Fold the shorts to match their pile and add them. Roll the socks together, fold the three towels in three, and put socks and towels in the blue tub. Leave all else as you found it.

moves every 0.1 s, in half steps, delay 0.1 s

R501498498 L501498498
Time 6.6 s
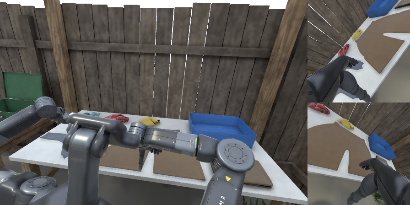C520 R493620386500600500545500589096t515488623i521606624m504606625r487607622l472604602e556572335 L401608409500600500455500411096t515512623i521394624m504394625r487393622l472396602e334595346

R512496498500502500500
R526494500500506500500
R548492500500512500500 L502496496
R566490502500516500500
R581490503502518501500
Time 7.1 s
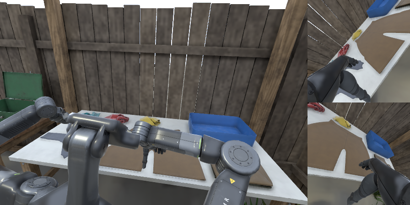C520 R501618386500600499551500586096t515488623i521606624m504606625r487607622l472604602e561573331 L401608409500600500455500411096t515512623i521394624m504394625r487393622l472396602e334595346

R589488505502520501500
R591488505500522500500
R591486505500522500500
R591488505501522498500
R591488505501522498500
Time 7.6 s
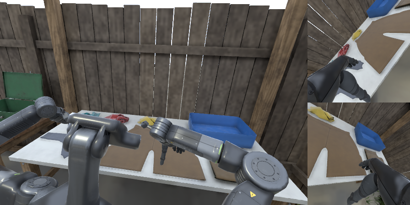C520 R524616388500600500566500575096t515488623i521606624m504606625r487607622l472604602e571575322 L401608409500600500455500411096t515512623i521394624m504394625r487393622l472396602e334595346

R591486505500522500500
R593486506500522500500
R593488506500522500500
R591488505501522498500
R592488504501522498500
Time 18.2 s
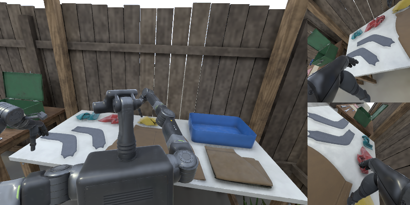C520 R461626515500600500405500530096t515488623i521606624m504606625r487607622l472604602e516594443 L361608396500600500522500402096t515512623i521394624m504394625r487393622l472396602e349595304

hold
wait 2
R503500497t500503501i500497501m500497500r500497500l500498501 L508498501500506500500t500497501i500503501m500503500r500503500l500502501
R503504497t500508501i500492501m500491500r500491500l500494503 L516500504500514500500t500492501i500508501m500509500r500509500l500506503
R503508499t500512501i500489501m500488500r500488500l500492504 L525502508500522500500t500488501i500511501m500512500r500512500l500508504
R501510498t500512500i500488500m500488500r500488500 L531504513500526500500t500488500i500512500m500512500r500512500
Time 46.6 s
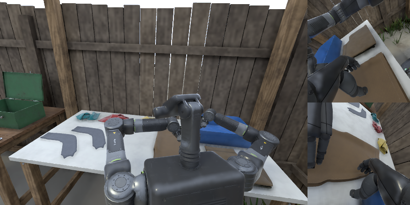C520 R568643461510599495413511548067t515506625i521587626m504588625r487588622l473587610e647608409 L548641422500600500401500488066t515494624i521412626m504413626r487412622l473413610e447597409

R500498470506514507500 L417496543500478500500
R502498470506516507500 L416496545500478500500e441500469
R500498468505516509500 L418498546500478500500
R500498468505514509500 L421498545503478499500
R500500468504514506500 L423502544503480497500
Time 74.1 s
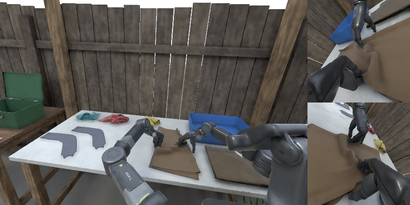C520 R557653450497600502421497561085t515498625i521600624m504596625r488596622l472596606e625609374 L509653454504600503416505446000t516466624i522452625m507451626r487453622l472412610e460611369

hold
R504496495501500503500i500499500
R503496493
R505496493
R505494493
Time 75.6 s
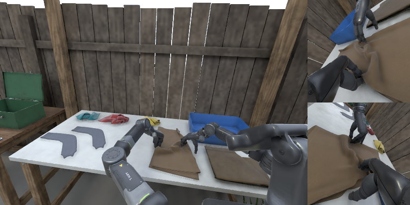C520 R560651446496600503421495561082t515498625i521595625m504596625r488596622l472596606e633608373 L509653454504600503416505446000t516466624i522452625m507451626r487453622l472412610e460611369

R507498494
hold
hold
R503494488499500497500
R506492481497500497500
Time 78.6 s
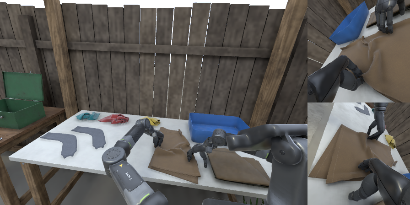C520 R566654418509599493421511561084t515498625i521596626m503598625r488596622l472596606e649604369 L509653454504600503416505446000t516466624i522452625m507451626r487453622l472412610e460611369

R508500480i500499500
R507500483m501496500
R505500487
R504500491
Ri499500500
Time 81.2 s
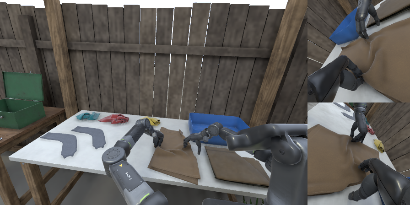C520 R564650444496600503420495560082t515498625i521595626m504595626r488596622l472596606e638608372 L509653454504600503416505446000t516466624i522452625m507451626r487453622l472412610e460611369

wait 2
R500500496
R499506493
R499512491
R499516493
R498520495
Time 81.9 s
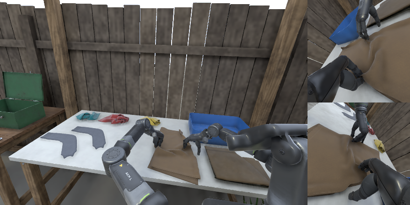C520 R563652444496600503420495560082t515498625i521595626m504595626r488596622l472596606e639609372 L509653454504600503416505446000t516466624i522452625m507451626r487453622l472412610e460611369

R500522496
R502518496
R503510497
R502506496m499500500r500499500
Ri501500500
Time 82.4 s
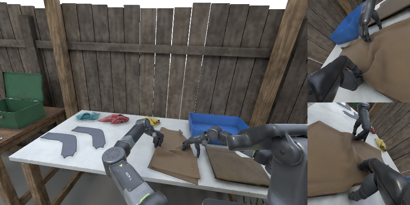C520 R563656443496600503420495560082t515498625i521595626m504595625r488596622l472596606e639611372 L509653454504600503416505446000t516466624i522452625m507451626r487453622l472412610e460611369

hold
Rt500501500
hold
R503504499t500504500i500496500m500495500r500495500l500496502
R500504500t500505500
Rm500495500r500495500
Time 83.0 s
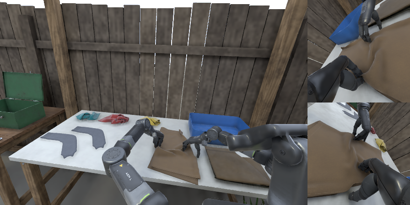C520 R562656443496600503420495560079t515499624i521593626m504593625r488592622l472593608e638611372 L509653454504600503416505446000t516466624i522452625m507451626r487453622l472412610e460611369

R498504499t500506500i500496500m500495500r500495500l501496501
R497504501t500506500i500496500m500495500r500495500l501495501
R497504501t500506500i500496500m500495500r500495500l500493501
R497506501t500506500i500496500m500495500r500495500l500494500
Rt500506500i500495500m500495500r500495500l500495500
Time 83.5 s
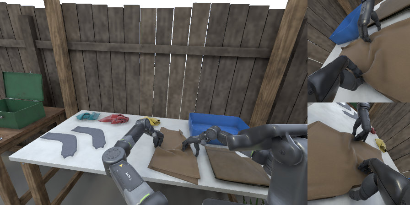C520 R562656444496600503420495560071t515503624i521589625m504589625r488586622l473586609e637611372 L509653454504600503416505446000t516466624i522452625m507451626r487453622l472412610e460611369

R498506499501500503500t500507500i500495500m500495500r500495500l500495500
R497506501i500495500m500495500r500495500l500495500
R497506501t500507500i500495500m500495500r500495500l500495500
R497506501i500495500m500495500r500495500l500495500
R497506501t500507500i500495500m500495500r500495500l500495500
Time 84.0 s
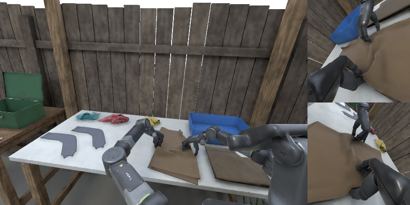C520 R560656445495600503420494560060t514507624i521582625m504582625r488578622l473577609e635612373 L509653454504600503416505446000t516466624i522452625m507451626r487453622l472412610e460611369

R497506501502500501500t501507501i500495500r500495500l500495500
Rt501507501i500495500m500495501r500495500l500495500
R498506499501500503500i500495500m500495500r500495500l500495500
R497506501503500503500i500495500m500495500r500495500l500495500
R497508503i500495500m500494500r500495500l500495500
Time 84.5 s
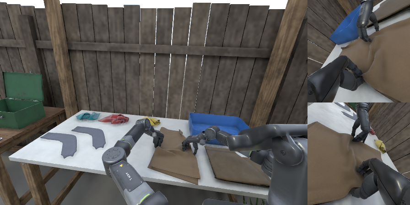C520 R560655446494600504420493560051t515510625i521576626m504575625r488570622l472569609e635612373 L509653454504600503416505446000t516466624i522452625m507451626r487453622l472412610e460611369

R497508501503500503500t500506500i500495500m500495500r500495500l500495500
R496508500i500494500m500495500r500495500l500495500
R496508500502500505500i500494500m500495500r500495500l500495500
R495508502502500505500t500508500i500494500m500495500r500495500l500495500
R497510501504500506500i500494500m500495500r500495500l500495500
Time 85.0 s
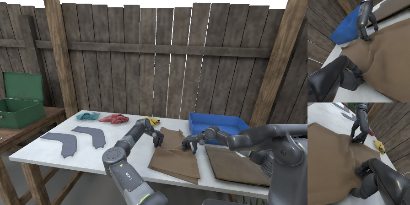C520 R559655446492600505421491560043t515510625i521568626m504567625r488562622l472561609e634612373 L509653454504600503416505446000t516466624i522452625m507451626r487453622l472412610e460611369

R497510501504500506500i500494500m500495500r500495500l500495500
R497510501506500507500t500509500i500494500m500495500r500495500l500495500
R495512502506500507500t500510500i500493500m500495500r500494500l501495500
R495512502506500507500t500511500i500493500m500495500r500494500l501495500
R497512503506500507500t500512500i500493500m500495500r500494500l500495500
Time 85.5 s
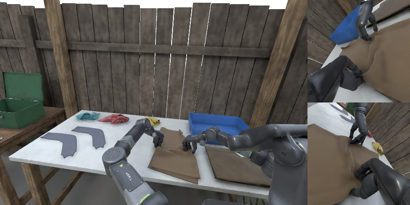C520 R558655447489599508421487560035t514510625i521559626m504561626r488555622l472554609e635613373 L509653454504600503416505446000t516466624i522452625m507451626r487453622l472412610e460611369

R497514503t501513500i500493500m500494500r500494500l500496500
R496514500502500505500t501513499i500493499m500494500r500495499l500497500
R496514500t500513499i500492498m500494500
Rt500513499m500494499
Rt501510500m500494500r500499500
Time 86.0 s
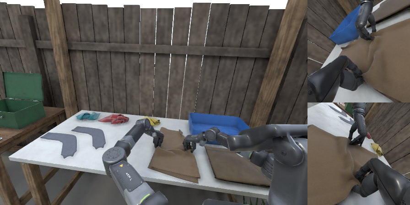C520 R557655448487599510421484560012t514523625i521549625m504551626r488548621l472549609e635614373 L509653454504600503416505446000t516466624i522452625m507451626r487453622l472412610e460611369

Rt501510500
Rt501510500m500497500
Rt501511499
Rt501512497i499495498m500497498
Rt503526492i498488495m501493497
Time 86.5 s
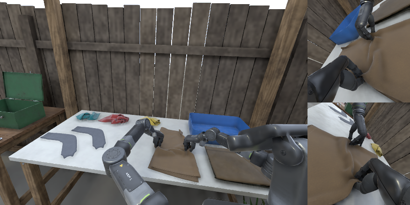C520 R557655448486599510422483560005t514528625i522549625m504548626r488547621l472549609e635615372 L509653454504600503416505446000t516466624i522452625m507451626r487453622l472412610e460611369

Rt505537484i497481491m501490494
Rt506540481i497479489m501489493
hold
R502510496500500500500
hold
R502502496t505539482 L501492498
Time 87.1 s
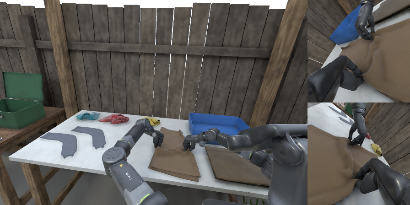C520 R557655448486598511422482560001t514532624i522548625m505549626r487547622l472549609e636615372 L509653454504600503416505446000t516466624i522452625m507451626r487453622l472412610e460611369

R502494496499502497500e499488502 L501484498502500501500
R502482496500504496500e497478503 L503474499
R503468497502504494500 L503468499504500500500
R503458497502504494500 L502462496506500500500
R503456497502504494500 L502462496
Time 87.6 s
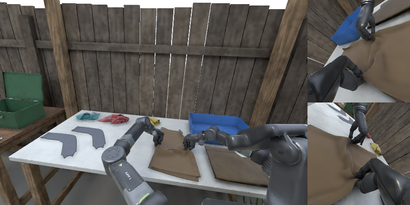C520 R557651448489599512422485561001t515532625i522548625m505549626r487548622l472549609e636610373 L509648454504600505416506446000t516466624i522452625m507451626r487453622l472412610e459609368

R502456496500504494500 L502460496504500502500
R503454497500504494500 L503462499504500502500
R503456497500504494500 L501462498506500502500
R503454497502504494500 L501460498506500502500e502480501
R503456497502504494500 L502460496506500502500
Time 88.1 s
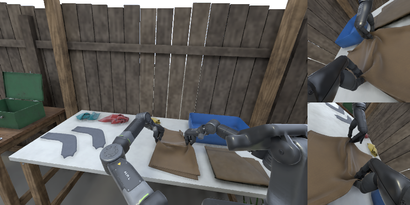C520 R557641448495599512424488564001t514532625i522548625m505549626r487548622l472549609e634602373 L509639454503600509416507446000t516466624i522452625m507451626r487453622l472412610e459605368

R503456497500504494500 L502460496
R504460495500504494500 L502466496504500502500
R503460497500504494500 L501466498504500500500
R503468497 L501472498504500502500
R503476497501502498500e492480499 L501478498
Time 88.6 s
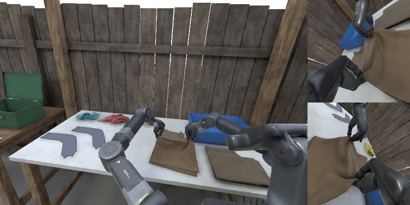C520 R558632448500599513426491566001t514532625i522548625m505549626r487548622l472549609e633597373 L509631454502599512416509446000t516466624i522452625m507451626r487453622l472412610e459602368

R503488497e493488501 L503486497502500501500
hold
L501496498
R502498496
hold
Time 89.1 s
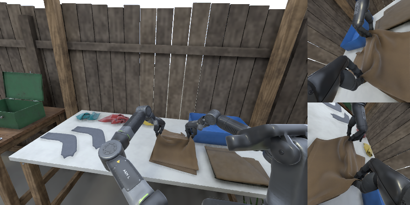C520 R558629448501599514426492567001t514532625i522548625m505549626r487548622l472549609e632594372 L509629454502599514416509447000t516466624i522452625m507451626r487453622l472412610e459601368

hold
hold
L503496497
L504496495
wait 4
R502484496503500499500 L501484498502500501500
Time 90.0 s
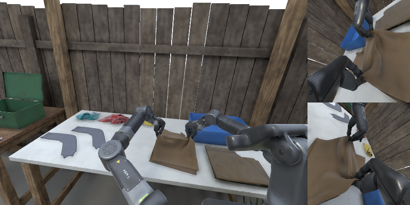C520 R558629448501599514426492567001t514532625i522548625m505549626r487548622l472549609e632594372 L509629454502599514416509447000t516466624i522452625m507451626r487453622l472412610e459602368

R502468496503502499500 L501470498504500500500
R503450497504504500500 L501450498506500500500
R505440498507504499500 L501440498506500500500e506476500
R507430499509504499500 L503430499507500499500e509470504
R507426499509504499500 L502428501507500499500e513472505
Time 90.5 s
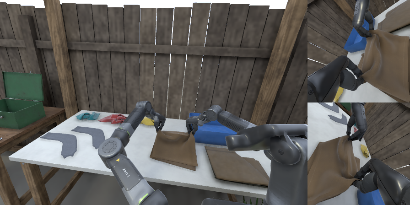C520 R559617448503598518428489568001t514532625i522548625m505549626r487548622l472549609e631588371 L509617455502598518416512447000t516466624i522452625m507451626r487453622l472412610e459597367

R508424501509504499500 L501426503509500499500e515474506
R508426501509504499500 L502426501509500499500e515472506
R513428501509504499500 L504426502509500499500e516472504
R514428502509504499500 L505426504509500499500
R517424505511504500500 L510426506511500500500
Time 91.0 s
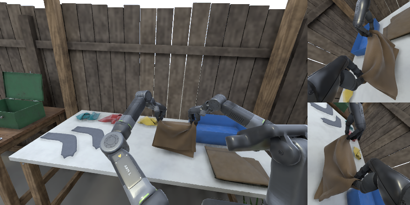C520 R560600450503597525430484570001t514533625i522548625m505549626r487548622l472549609e630580369 L510599456504597525416517448000t515466624i522452625m507450626r487453622l472412610e463590369

R521426507511502500500 L515428506511500500500i497520489
R523432507509502499500 L519432506509500499500m498512493
R523438507509502499500e485470489 L518436508509500499500
R519450506507504499500 L517450507i497521489
R518462503 L514462504506500500500
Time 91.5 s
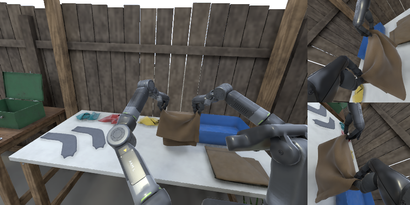C520 R564585452504595532431479569001t514533625i522548625m505550626r487548622l472549609e628574367 L513585459505595532416521450000t515465624i521451625m507450626r487453622l472412610e468584371

R511478500503502499500 L508478501
hold
hold
hold
hold
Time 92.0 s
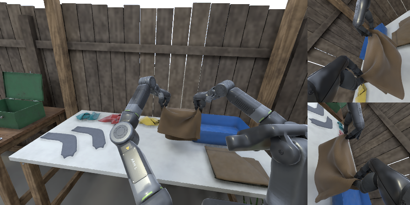C520 R565581453505594534432478570001t514533625i522548625m505550626r487548622l472549609e626572366 L515581460505594534416522450000t516465624i522451625m508450626r487453622l472412610e471581371

hold
hold
hold
hold
hold
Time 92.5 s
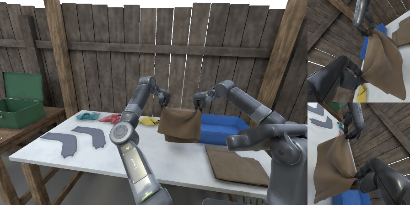C520 R565581453505594534432478570001t514533625i522548625m505550626r487548622l472549609e627572366 L515581460505594534416522450000t516465624i522451625m508450626r487453622l472412610e471581371

hold
hold
hold
hold
hold
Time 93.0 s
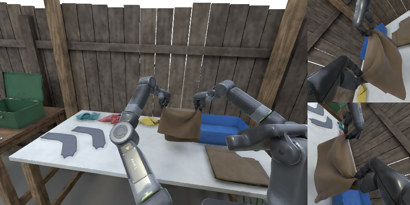C520 R565581453505594534432478570001t514533625i522548625m505550626r487548622l472549609e627572366 L515581460505594534416522450000t516465624i522451625m508450626r487453622l472412610e471581371

hold
hold
hold
hold
hold
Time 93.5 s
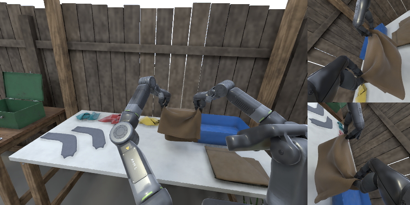C520 R565581453505594534432478570001t514533625i522548625m505550626r487548622l472549609e627572366 L515581460505594534416522450000t516465624i522451625m508450626r487453622l472412610e471581371

hold
hold
hold
hold
hold
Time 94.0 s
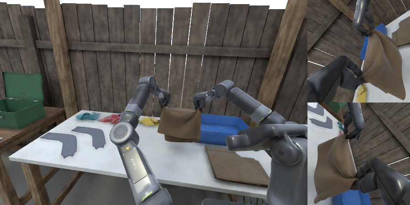C520 R565581453505594534432478570001t514533625i522548625m505550626r487548622l472549609e627572366 L515581460505594534416522450000t516465624i522451625m508450626r487453622l472412610e471581371

hold
hold
hold
hold
hold
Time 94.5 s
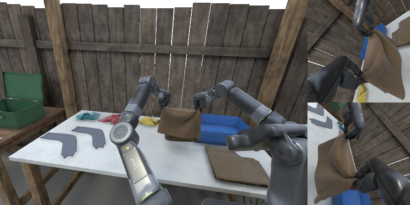C520 R565581453505594534432478570001t514533625i522548625m505550626r487548622l472549609e627572366 L515581460505594534416522450000t516465624i522451625m508450626r487453622l472412610e471581371

hold
hold
hold
hold
hold
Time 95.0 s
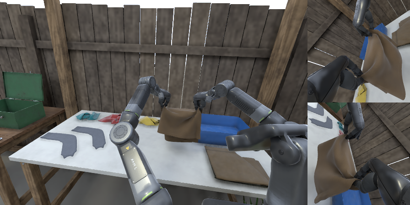C520 R565581453505594534432478570001t514533625i522548625m505550626r487548622l472549609e627572366 L515581460505594534416522450000t516465624i522451625m508450626r487453622l472412610e471581371

hold
hold
hold
hold
hold
hold
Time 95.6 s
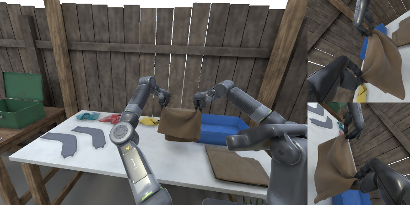C520 R565581453505594534432478570001t514533625i522548625m505550626r487548622l472549609e627572366 L515581460505594534416522450000t516465624i522451625m508450626r487453622l472412610e471581371

hold
hold
hold
R519500497502500501500 L515498495
R536502496 L532496496502498501500
R558504496504500502500 L554494494503498499500
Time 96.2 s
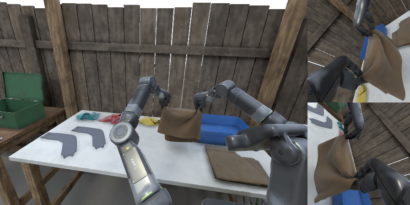C520 R568581453504594534432478570001t514533625i522548625m505550626r487548622l472549609e630572366 L517581459505594534416522450000t516465624i522451625m508450626r487453622l472412610e471581372

R571504495504502500500 L568494494504498500500e518494510
R580504494504502500500 L578494494504498500500e522494509
R585504494504502500500 L583494493504498500500e530490512
R587504493504502500500 L585494494505498498500e531492513
R589508494504502500500 L585496494505498498500e535490515
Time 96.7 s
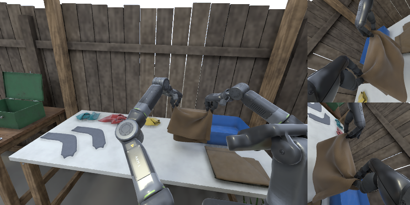C520 R585582452505592538433475570001t514533625i522548625m505550626r487548622l472549609e644574364 L534580459505593537417524449000t516465624i522451625m508450626r487453622l472412610e475579373

R587504495504502500500 L585494494505498498500
R587504495504502500500 L586496492504498500500
R589502494 L587498493504498500500
R591502495504504502500 L589498494505498498500
R594500494504504502500e551516476 L592498493505496498500
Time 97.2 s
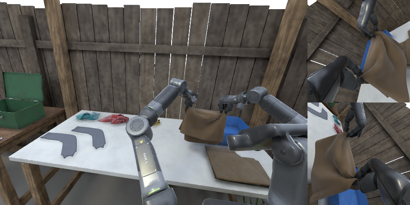C520 R606584452505591541434472570001t514533625i522548625m505550626r487548622l472549609e660579359 L556580458505591540419527449000t516465624i522451625m508450626r487453622l472412610e485577376

R594500492504504500500e551514471 L592500493505496498500e558484511
R593500491504502500500e546514472 L592498493
R592500493504502500500 L592498493505498498500
R588500496504502500500 L587500493505498498500
R583502498504504500500 L581502497505496498500
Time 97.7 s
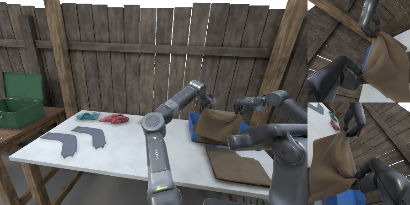C520 R629584451505589544436469570001t514533624i522548625m505550626r487548622l472549609e673583352 L579580457506590544420531448000t515465624i522451625m508450626r487453622l472412610e499573379

R571500501504504500500 L572500504505496498500
R562502508504502500500 L563500509505498498500
R552508522509502499500 L552508522508498497500
R543514537512502498500 L541514537512498498500
R532514542510500498500 L530518543512500498500
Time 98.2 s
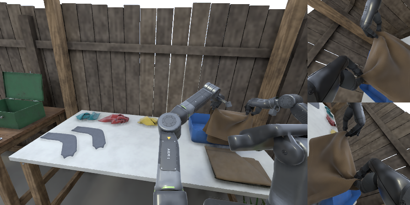C520 R646586454506587549438465570001t514533624i522548625m505550626r487548622l472549609e678587349 L596581461506587548422534448000t515465624i522451625m508450626r487453622l472412610e515574380

R521510537507500499500 L521516537509500499500
R509506519 L509508521
hold
hold
hold
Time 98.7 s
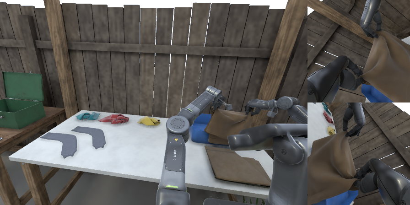C520 R651589461506585552438462569001t514533624i522548625m505550626r487548622l472549609e676590352 L600584467506585552422537449000t515465624i522451625m508450626r487453622l472412610e524577380

hold
hold
hold
hold
hold
